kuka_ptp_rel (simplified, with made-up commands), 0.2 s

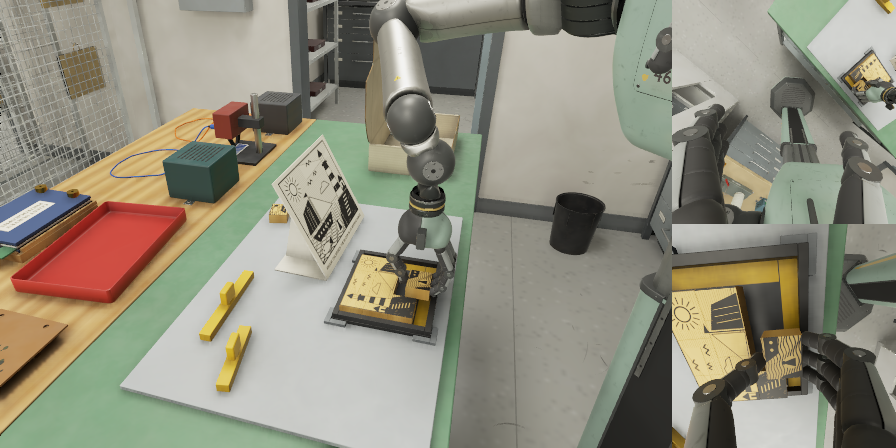R joints 70 62 -104 130 -70 -27 13, 317 -265 65, -1 1 -100, -78 63 1, 39, tips 0 -29 145, 23 27 146, 0 27 147, -23 27 146. L joints 155 36 -101 130 -75 58 -82, 312 126 523, 0 0 -100, 0 -100 0, 126, tips 0 76 145, 23 -74 147, 0 -74 147, -23 -74 147. Torso joints 904. Base. Camera 728 335 611, -32 -79 -52, -92 38 -1

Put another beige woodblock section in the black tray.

R: PTP_REL {A1 -1.28, A2 -0.86, A3 -0.23, A4 -2.05, A5 1.54, A6 -0.33, A7 -1.58}
R: GRIP(24.2)
R: SET_thumb({thumb_x 0.0, thumb_y -4.7, thumb_z 1.6})
R: SET_index({index_x 0.0, index_y 4.2, index_z 0.9})
R: SET_middle({middle_x 0.0, middle_y 3.7, middle_z 0.4})
R: SET_ring({ring_x 0.0, ring_y 3.7, ring_z 1.7})
L: PTP_REL {A1 0.02, A2 0.07, A3 -0.01, A4 0.05, A5 -0.01, A6 0.00, A7 -0.02}
